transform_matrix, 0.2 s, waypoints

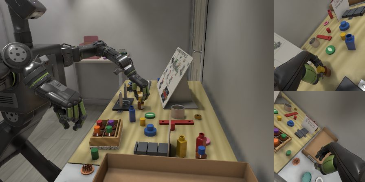R 380 -267 1024, 0 0 -100, 97 25 0, 12, tips 15 33 125, 23 60 125, 6 60 126, -10 40 66, -21 39 60. L 427 318 882, 1 2 -100, -98 22 0, 17, tips 15 -31 124, 24 -62 126, 6 -63 125, -10 -40 62, -21 -40 56. Base. Camera 711 -730 1306, -26 91 -33, 96 27 -3
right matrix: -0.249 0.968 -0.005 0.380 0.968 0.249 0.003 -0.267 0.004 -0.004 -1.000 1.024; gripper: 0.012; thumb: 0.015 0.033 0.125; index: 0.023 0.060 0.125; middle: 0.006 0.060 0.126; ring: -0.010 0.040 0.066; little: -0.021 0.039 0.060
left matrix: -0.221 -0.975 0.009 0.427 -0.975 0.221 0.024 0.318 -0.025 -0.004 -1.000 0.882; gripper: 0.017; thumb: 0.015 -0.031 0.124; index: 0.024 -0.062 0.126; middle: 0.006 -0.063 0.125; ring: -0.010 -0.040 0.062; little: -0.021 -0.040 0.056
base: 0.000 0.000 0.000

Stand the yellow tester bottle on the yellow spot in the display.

right matrix: -0.249 0.968 -0.006 0.380 0.968 0.249 0.004 -0.267 0.005 -0.004 -1.000 1.024; thumb: 0.015 0.033 0.124; index: 0.023 0.061 0.125; middle: 0.006 0.061 0.126; ring: -0.010 0.040 0.065; little: -0.021 0.040 0.059
left matrix: -0.221 -0.975 0.009 0.427 -0.975 0.221 0.024 0.318 -0.025 -0.003 -1.000 0.882; gripper: 0.002; thumb: 0.016 -0.041 0.122; index: 0.023 -0.056 0.124; middle: 0.006 -0.060 0.124; ring: -0.010 -0.040 0.059; little: -0.020 -0.040 0.055
